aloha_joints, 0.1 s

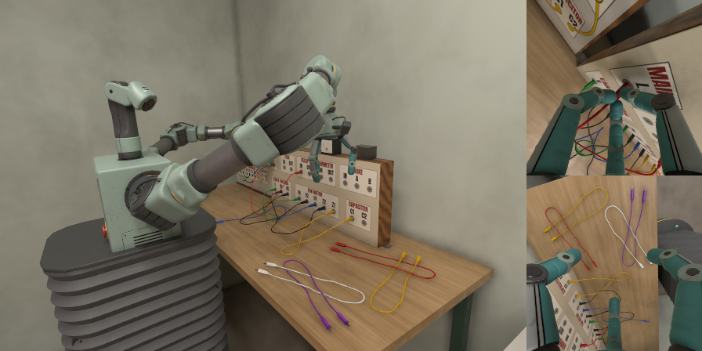R joints 137 51 -111 95 164 -132 -49, 448 -336 1150, 5 -5 -100, -74 67 -7, 95, tips 0 -56 147, 48 28 146, -48 28 146. L joints 112 49 -110 86 -120 66 25, 686 345 1031, 64 0 -77, 77 1 64, 6, tips 0 17 147, 8 -1 142, -8 -1 142. Torso joints 301. Base. Camera -70 -883 1330, 49 84 -24, 85 -52 -6
[1.962, 0.864, -1.917, 1.507, -2.086, 1.158, 0.437, 0.04, 0.000, 0.017, 0.147, 0.008, -0.001, 0.142, -0.008, -0.001, 0.142, 2.399, 0.893, -1.936, 1.654, 2.865, -2.298, -0.851, 0.67, 0.000, -0.056, 0.147, 0.048, 0.028, 0.146, -0.048, 0.028, 0.146, 0.301, 0.000, 0.000, 0.000]

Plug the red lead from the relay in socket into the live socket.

[1.964, 0.866, -1.917, 1.511, -2.088, 1.158, 0.440, 0.00, 0.000, 0.017, 0.147, 0.005, -0.003, 0.140, -0.005, -0.004, 0.141, 2.400, 0.894, -1.936, 1.656, 2.866, -2.298, -0.850, 0.67, 0.000, -0.056, 0.146, 0.049, 0.028, 0.146, -0.048, 0.028, 0.146, 0.301, 0.000, 0.000, 0.000]
